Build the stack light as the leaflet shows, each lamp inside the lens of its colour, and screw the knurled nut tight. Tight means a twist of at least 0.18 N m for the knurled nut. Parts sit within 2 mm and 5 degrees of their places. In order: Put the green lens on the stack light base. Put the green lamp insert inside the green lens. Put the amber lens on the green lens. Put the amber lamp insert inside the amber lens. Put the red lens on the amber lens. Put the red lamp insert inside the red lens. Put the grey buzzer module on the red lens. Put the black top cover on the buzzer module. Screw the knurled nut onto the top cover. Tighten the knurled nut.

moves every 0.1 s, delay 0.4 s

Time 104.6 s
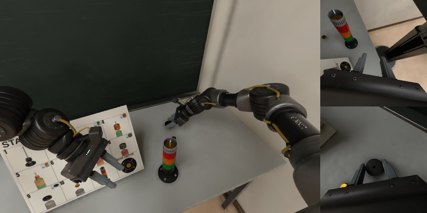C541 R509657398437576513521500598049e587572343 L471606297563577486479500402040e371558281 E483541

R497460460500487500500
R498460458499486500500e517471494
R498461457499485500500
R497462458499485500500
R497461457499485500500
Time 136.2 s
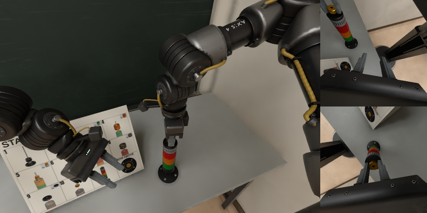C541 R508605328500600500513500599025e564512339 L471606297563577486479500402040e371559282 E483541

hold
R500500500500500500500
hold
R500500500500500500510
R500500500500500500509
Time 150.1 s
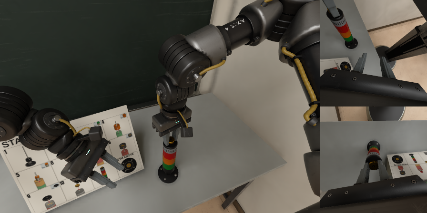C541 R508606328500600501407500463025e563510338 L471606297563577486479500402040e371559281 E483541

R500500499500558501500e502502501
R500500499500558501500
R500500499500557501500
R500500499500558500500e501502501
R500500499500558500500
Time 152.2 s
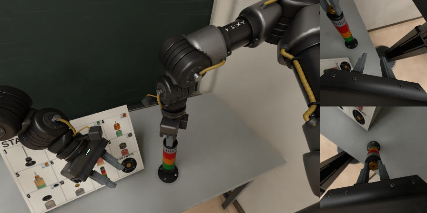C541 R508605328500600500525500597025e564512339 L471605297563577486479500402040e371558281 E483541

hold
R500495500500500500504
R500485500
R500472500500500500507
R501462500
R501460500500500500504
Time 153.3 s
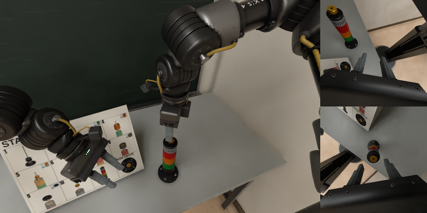C541 R508589328500600500525500597059e568501333 L471605297563577486479500402040e371559282 E483541

R500499500
hold
hold
hold
hold
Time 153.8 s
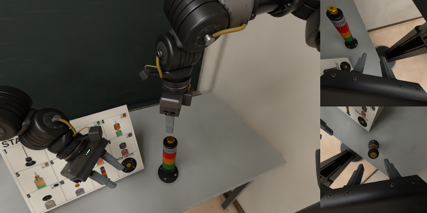C541 R508583328500600500525500597059e569499331 L471605297563577486479500402040e371559282 E483541

hold
hold
hold
hold
hold
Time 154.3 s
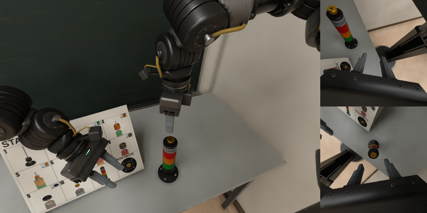C541 R508583328500600500525500597059e569499331 L471605297563577486479500402040e371559282 E483541

hold
hold
hold
hold
hold
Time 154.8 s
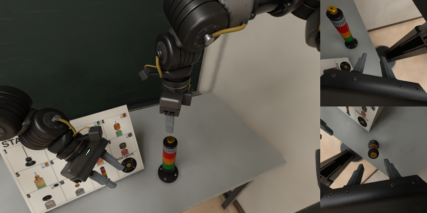C541 R508583328500600500525500597059e569499331 L471605297563577486479500402040e371559282 E483541

done
